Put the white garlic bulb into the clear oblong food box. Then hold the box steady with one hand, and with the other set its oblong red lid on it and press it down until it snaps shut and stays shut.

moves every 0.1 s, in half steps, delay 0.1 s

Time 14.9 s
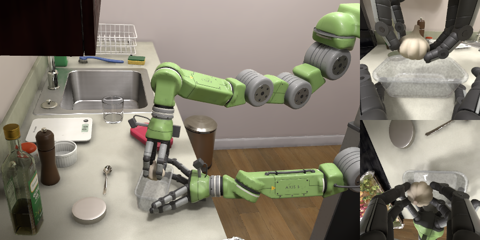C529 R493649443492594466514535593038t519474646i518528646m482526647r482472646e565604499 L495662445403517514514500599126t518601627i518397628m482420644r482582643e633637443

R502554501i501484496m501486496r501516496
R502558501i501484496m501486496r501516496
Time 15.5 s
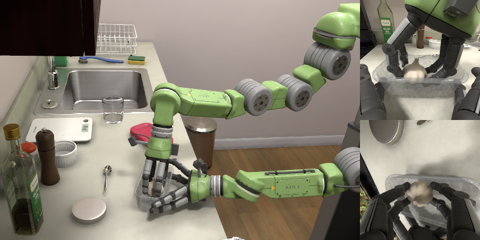C529 R492663443492594466514535593038t519474646i518528646m482526646r482472646e566612500 L495662445403517514514500599126t518601627i518397628m482420644r482582643e633636443

Rt499509498i502484496m502486496r502516496
Ri502484496m502486496r502516496
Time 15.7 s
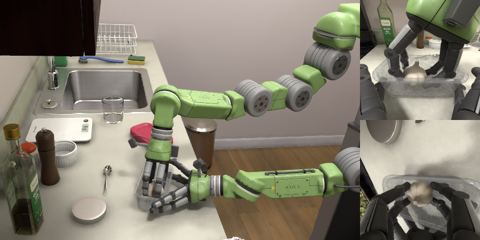C529 R492663443492594466514535593038t519474646i518528646m482526646r482472646e566613500 L495662445403517514514500599126t518601627i518397628m482420644r482582643e633636443

Ri502484496m502486496r502516496
Rt499510497i502484496m502487496r502516496
R503498499t500505498i501492498m501493498r501508498
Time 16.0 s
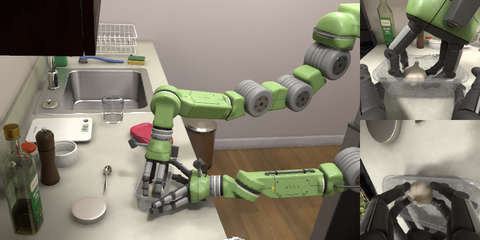C529 R492663443492594466514535593038t518474646i518528646m482526646r482472646e566613500 L495662445403517514514500599126t518601627i518397628m482420644r482582643e633636443

R502500496t501500500i500500501m500500501r500501500
Rt500499500i500501500m500501500r500499500
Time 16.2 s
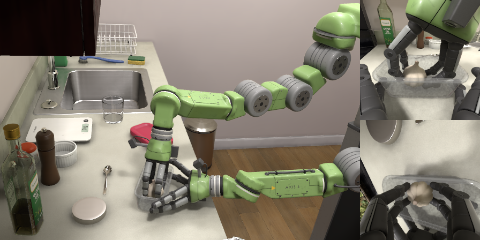C529 R492663443492594466514535593039t518473646i518529646m482527646r482472646e566613500 L495662445403517514514500599126t518601627i518397628m482420644r482582643e633636443

Rt500498500i500501500m500501500r500499500
Rt500498500i500501499m500502499r500498500
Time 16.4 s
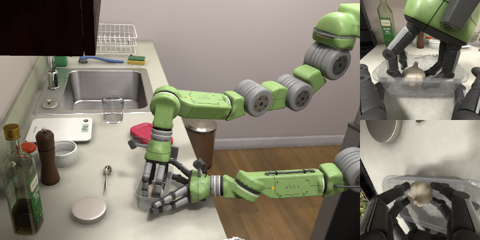C529 R492664443492594466514535593042t519472647i518530647m482528647r482470647e566612499 L495662445403517514514500599126t518601627i518397628m482420644r482582643e633636443

Rt500497500i500502500m500503500r500497500
Rt500494500i500506500m500507500r500494500
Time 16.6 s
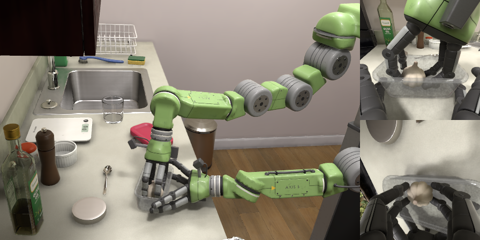C529 R492664443492594466514535593045t519470646i518531646m482529646r482469647e566612499 L495662445403517514514500599126t518601627i518397628m482420644r482582643e633636443

Rr500496500
Ri500502500m500504500r500498500
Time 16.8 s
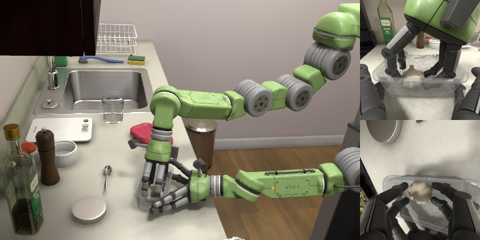C529 R492664443492594466514535593050t519467646i518534647m482532647r482466647e566612499 L495662445403517514514500599126t518601627i518397628m482420644r482582643e633636443

R504494500t500498500i500501500m500503500r500498500
R503472499t500493500i500506500m500507500r500493500
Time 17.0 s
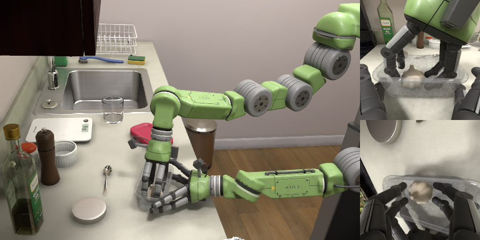C529 R492664443492594466514535593054t519465646i518535647m482534647r482465647e566612499 L495662445403517514514500599126t518601627i518397628m482420644r482582643e633636443

R502444501t500488500i500512500m500512500r500488500
R502416505t500484500i500517500m500516500r500484500
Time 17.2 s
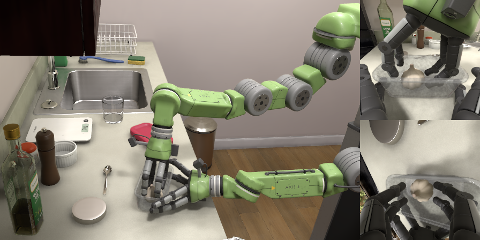C529 R492658443492594466514535593064t519459647i518540647m482540647r482460647e566610499 L495662445403517514514500599126t518601627i518397628m482420644r482582643e633636443

R501402514501502498500t500482500i500518500m500518500r500482500
R499418543502506496500t500483500i500518500m500519500r500482500
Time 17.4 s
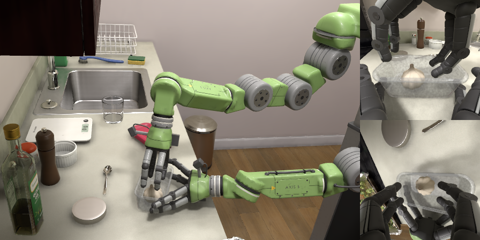C529 R492648444492594466515535593086t519449647i518551647m482550647r482449647e565605499 L495662445403517514515500599126t518601627i518397628m482420644r482582643e633636443

R496446578504512493500t500488500
R495482600504518489500
